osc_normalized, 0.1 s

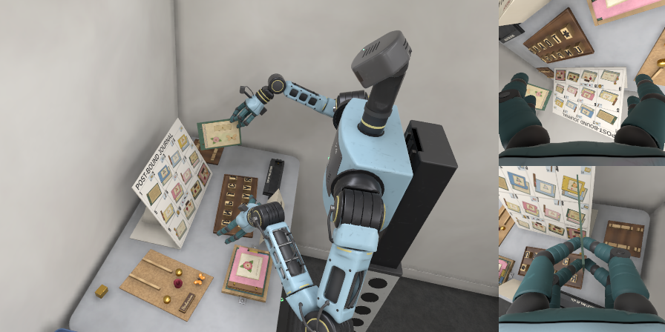R 469 -382 271, 61 30 -74, 29 -95 -15, 0, tips 19 -6 131, 19 7 131, -19 8 130, -19 -4 130. L 356 46 195, 41 -52 -75, 45 83 -32, 112, tips 18 79 123, 19 -79 123, -19 -79 123, -19 79 123. Base. Camera 254 830 1083, 9 -76 -64, -98 -19 9

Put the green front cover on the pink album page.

[-0.043, 0.142, 0.013, 0.068, 0.045, 0.103, 1.00, 0.000, 0.000, 0.000, 0.000, 0.000, 0.000, 0.000, 0.000, 0.000, 0.000, 0.000, 0.000, 0.038, -0.063, 0.052, 0.160, -0.165, -0.163, -1.00, 0.000, 0.000, 0.000, 0.000, 0.000, 0.000, 0.000, 0.000, 0.000, 0.000, 0.000, 0.000, 0.000, 0.000, 0.000]
